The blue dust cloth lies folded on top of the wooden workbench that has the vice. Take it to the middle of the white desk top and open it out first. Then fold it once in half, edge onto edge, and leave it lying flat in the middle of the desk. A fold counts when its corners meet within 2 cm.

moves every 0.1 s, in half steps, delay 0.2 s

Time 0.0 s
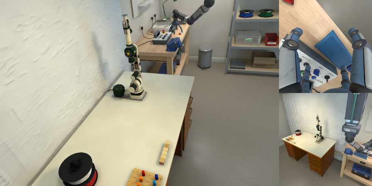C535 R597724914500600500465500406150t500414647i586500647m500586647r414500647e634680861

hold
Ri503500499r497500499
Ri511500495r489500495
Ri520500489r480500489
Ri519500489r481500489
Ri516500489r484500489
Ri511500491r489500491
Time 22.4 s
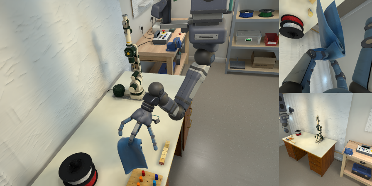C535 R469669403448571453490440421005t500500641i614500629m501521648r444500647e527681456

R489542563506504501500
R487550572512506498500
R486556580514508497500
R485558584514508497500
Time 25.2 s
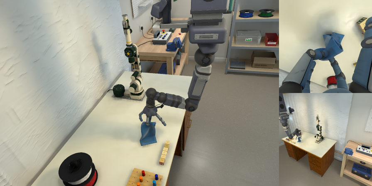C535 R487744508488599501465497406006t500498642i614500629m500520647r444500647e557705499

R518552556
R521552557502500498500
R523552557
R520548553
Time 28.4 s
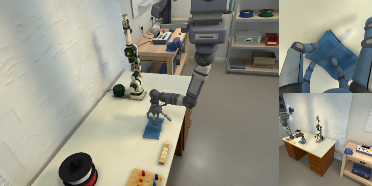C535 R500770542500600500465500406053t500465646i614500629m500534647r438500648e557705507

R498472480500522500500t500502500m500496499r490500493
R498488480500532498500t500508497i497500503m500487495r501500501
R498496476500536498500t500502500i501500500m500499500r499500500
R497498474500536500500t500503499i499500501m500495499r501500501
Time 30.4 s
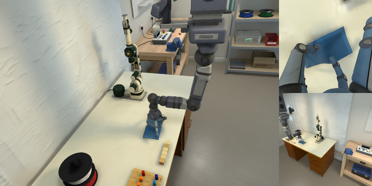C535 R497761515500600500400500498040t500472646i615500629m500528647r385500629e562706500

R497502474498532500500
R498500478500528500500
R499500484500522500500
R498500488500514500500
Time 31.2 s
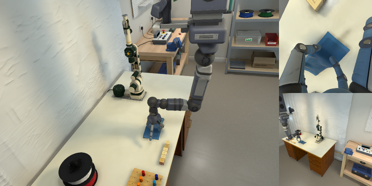C535 R496761506500600500407500536040t500472646i615500629m500528647r385500629e562706498

R502502498
R507514493500496502500
R512528488500492502500
R516534485500492502500
R514534485500494502500
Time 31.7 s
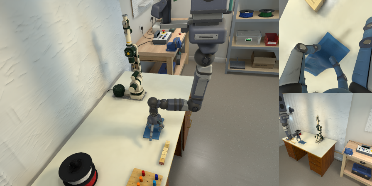C535 R497762505500600500406500535040t500472646i615500629m500528647r385500629e563706498

R510528490498496502500
R503522495
R502518500
R500516500
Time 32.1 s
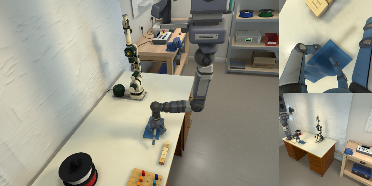C535 R500769502498600500405499530040t500472646i615500629m500528647r385500629e567707498

hold
hold
hold
R498502500t500501500m500499500
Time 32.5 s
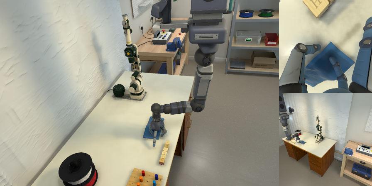C535 R500772502498600500405498530040t500472646i615500629m500528646r385500629e568707497

R496502501t500505500m500496500
R494500501
R494500503501500496500t500505500m500496501
R492500503500500490500t500505500m500496500
R490498502499500484500t500505500m500496500
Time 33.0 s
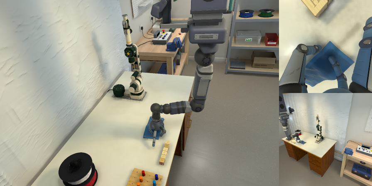C535 R499772502498600500405498530033t500476646i615500629m500525646r385500629e567707497

R490498500499500482500t500505500m500496500
R490498502499500482500t500505500m500497501
R491500504499500482500t500505500m500497501
R491500504499500484500t500505500m500497501
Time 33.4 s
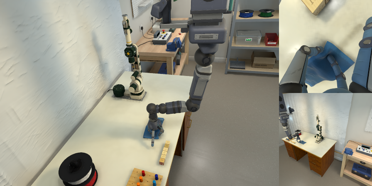C535 R497772503510600499405509530020t500483647i615500629m500519646r385500629e557705498

R492500501498500488500t500505500m500496501
R494500501t500505500m500496501
R494500501t500505500m500496500
R496500503t500505500m500495500
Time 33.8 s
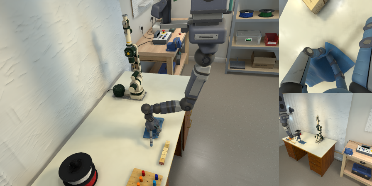C535 R496772503519598498406519530010t500488647i615500629m500514646r385500629e550704499

R498498500500500502500t500506500m500495500
R500498500501500506500t500507499m500494499
R502496500502500510500t500502499m500492499
R500492500501500514500t500506497m500492497
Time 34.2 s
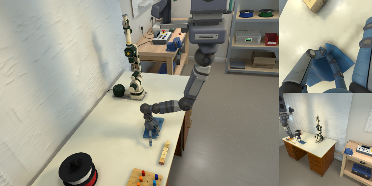C535 R495771504519598498406518530004t500492648i615500629m500512648r385500629e550704499

R500488500501500516500t500510495i498500502m500487493r503500503
R498482500501500516500t500514493i494500505m500483490r506500505
R496478503501500516500t500514493i494500505m500482490r506500505
R496476503501500514500i494500505r506500505
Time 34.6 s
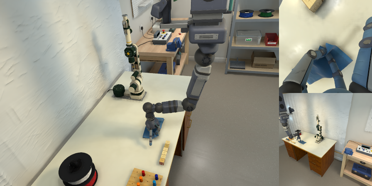C535 R495770504510600499405510530002t500492648i614500629m500511649r386500629e555705499

R498484500501500508500i494500505r506500505
Ri494500505r507500505
R498500500i494500504r506500505
hold
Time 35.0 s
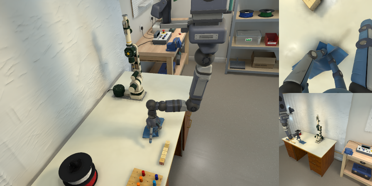C535 R494765504500600500405500530002t500494648i607500635m500511649r393500635e560706498

R496498501i497500502r503500502
R481484506i495500503r501500501
R463468511
R446460518
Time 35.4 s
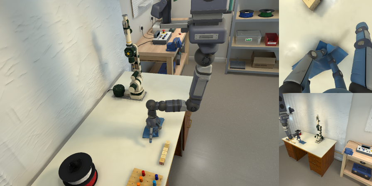C535 R493765504500600500405500530002t500494648i601500640m500511649r401500641e558706498

R437460520i498500501
R429468521i498500501
R425480522i498500501
R423496524i498500501
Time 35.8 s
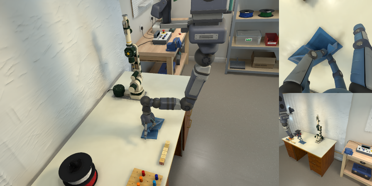C535 R481757508500600500405500530002t500494648i596500642m500511649r399500640e545702501

R425512524i498500501
R439526520
R452534515i498500501
R461540511
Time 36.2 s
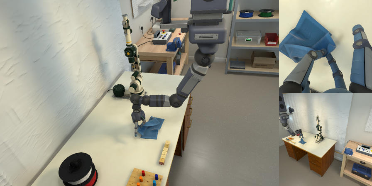C535 R465757513501600500405501530002t500494648i594500644m500511649r399500640e529695504

R467542510
R475540507
R481534506i499500500
R489520504
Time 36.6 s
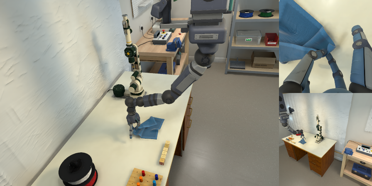C535 R457765516501600500405501530002t500494648i593500644m500511649r399500640e522690505

Ri499500500
Ri498500501
hold
hold
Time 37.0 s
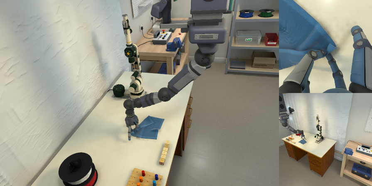C535 R455769516500600500405500530002t500494648i592500644m500511649r399500640e517686506

hold
R498500500t500504496i506500497m500490493r497500498
R496500501t500489499i517500490m500505497r491500493
R494500501t500481499i517500489m500515498
R487500505t500482499i513500491m500518499r494500495
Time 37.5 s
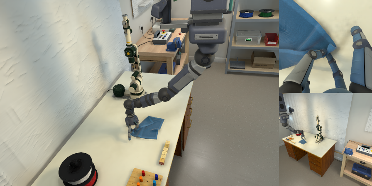C535 R455769516500600500405500530003t500493648i593500644m500511648r397500639e517686506

R479498506500500502500t500487499i511500491m500514500r494500495
R467494510501500508500t500495500i507500494m500506500r495500496
R465494510502500512500i505500496r495500496
R467482510
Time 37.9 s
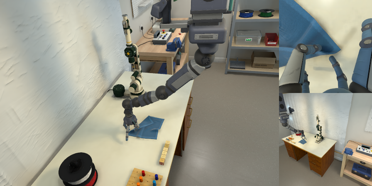C535 R451769517499600500405499530039t500473646i611500632m500527646r393500636e514682507

R475468509r496500497
R499456508499504494500r496500496
R532454508498508488500r496500496
R567474510498516490500r497500497
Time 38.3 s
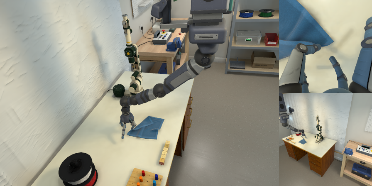C535 R445764520495600501405495530040t500472647i614500629m500528646r389500632e510678508

R592494513499522496500
R609506516500526498500
R607508517500526500500
R607508517500526500500
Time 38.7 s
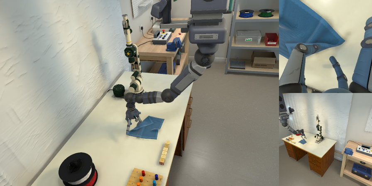C535 R460759522500600500409500542040t500472647i614500629m500528646r386500629e522690508

R607506517500526498500
R596506515500524498500
R582506513500522498500
R563504511500516498500
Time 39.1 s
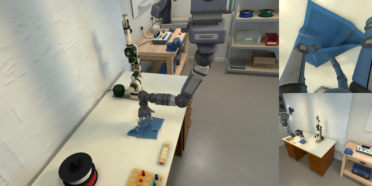C535 R483760526500600500419500559040t500472647i614500629m500528646r386500629e544702506

R544502506500510500500
R523502502500506500500
hold
hold
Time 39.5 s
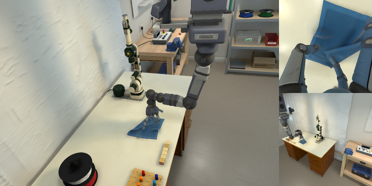C535 R495761527499600500426500567040t500472647i614500629m500528646r386500629e556705503

hold
R497504507502492500500
R495508515502482500500
R490512522500476500500
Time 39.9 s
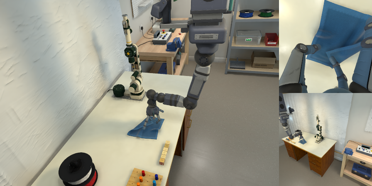C535 R495762528500600500425500566040t500472647i614500629m500528646r386500629e557705503

R488514525500470502500
R487516527500466502500
R489518528502466502500
R487516529502466502500
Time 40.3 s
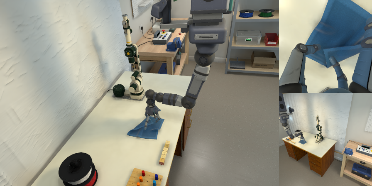C535 R493765533499600500412499548040t500472647i614500629m500528646r386500629e554704505

R489516527502466502500
R488514523500470502500
R491512518500476500500
R494512511500484500500
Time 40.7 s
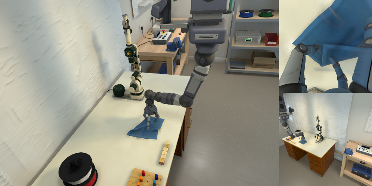C535 R490768538498600501404498528040t500472647i614500629m500528646r386500629e552704508

R498512509502490502500
R499516504
R500520502500500500500
R500512500
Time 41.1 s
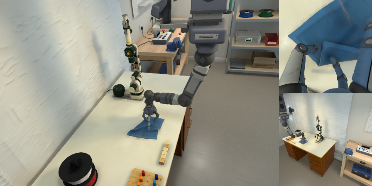C535 R489770541498600501401497517040t500472647i614500629m500528646r386500629e550703509

hold
hold
R498502500t500504500m500497501
R496502501t500505500m500496501
R494500501500500498500t500506500m500496500
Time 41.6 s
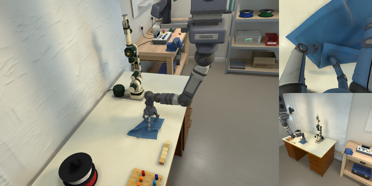C535 R489773541498600501402497517039t500472647i614500629m500528646r386500629e550703509

R494500501497500494500t500506500m500495500
R492500501494500491500t500506500m500495500
R490498502494500487500t500506500m500495500
R492500501493500485500t500506500m500495500
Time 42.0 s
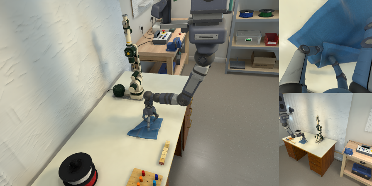C535 R488772541499600500402499517028t500479647i614500629m500523646r386500629e548702510

R490500502493500483500t500506499m500496500
R492500501491500483500t500506500m500496501
R491498504491500485500t500505500m500497501
R492498501494500491500t500505500m500496501
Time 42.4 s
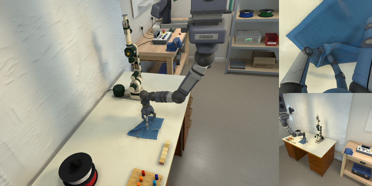C535 R486772541510599495402510517014t500486647i614500629m500516646r386500629e539698515

R492500501497500494500t500506499m500496500
Rt500506499m500495500
R494500501t500507499m500494500
R498500498502500502500t500502499
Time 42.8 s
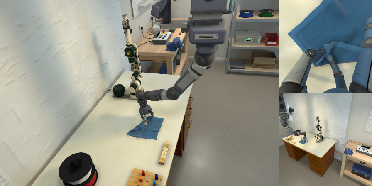C535 R485772542517598491403519516005t500491647i614500629m500512647r386500629e531693518

R498498498503500504500t500507496i499500501m500493496r501500501
R502498500506500509500t500512494i496500504m500487493r504500504
R502492500506500513500t500516493i494500505m500484491r506500505
R502486500506500513500i494500505r506500505
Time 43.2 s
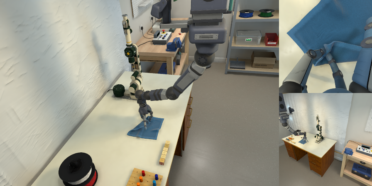C535 R484771542516598492403517517003t500491648i614500630m500511648r386500629e533695517

R496480501507500515500i494500505r506500505
R496478501507500515500t500513492i494500505r506500505
R498478500506500513500i493500505m500482490r507500505
R496486501t500513492
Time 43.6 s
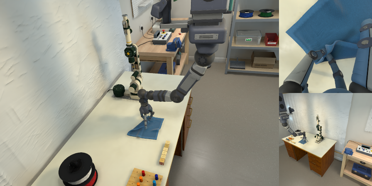C535 R483769542506600497402507517002t500493649i608500635m500512648r392500635e539698514

hold
R498498500500500502500i496500502r504500502
Ri496500502r504500502
Ri496500502r505500503
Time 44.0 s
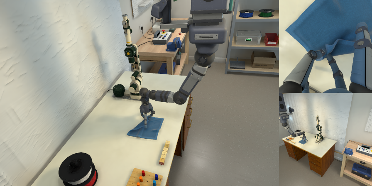C535 R483766542500600500402500517002t500493648i601500640m500511648r399500640e543700512

Ri495500503r505500503
Ri495500502
R498500502500508500500i496500502r502500501
R495500505500516500500
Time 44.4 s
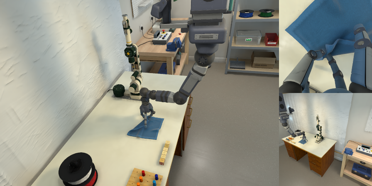C535 R483765542500600500402500517002t500493648i596500642m500511648r404500643e543700512

R493498507500524500500i497500501
R491496508500530500500r501500500
R491498508500532498500
R488496510500534500500r501500500
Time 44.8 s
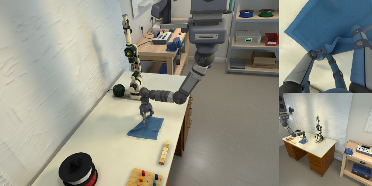C535 R482765543499600500404500528002t500493648i592500644m500511648r406500644e542700513

R483494515500536500500r502500501
R477492520500536500500r503500501
R472490526500534500500
R472494526500534500500
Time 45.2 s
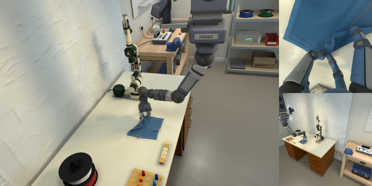C535 R479765545500600500414500551002t500493648i589500645m501511648r408500644e539698515

R472502526500536500500
R472508526500536500500
R474510523500534500500
R479514518500534500500
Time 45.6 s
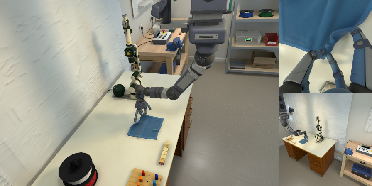C535 R473763551500600500431500572002t500493648i589500645m502511648r411500645e531693519

R484516515500536500500
R488514510500534502500
R490512510500530502500
R493514507500526500500
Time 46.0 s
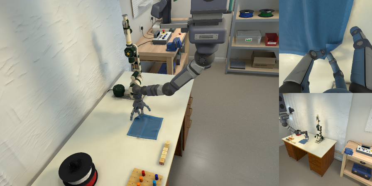C535 R469767555501600500452501588002t500493648i589500645m503511648r411500645e525687524

R491508508500520500500
R494506503500514500500
R498504502500508500500
hold
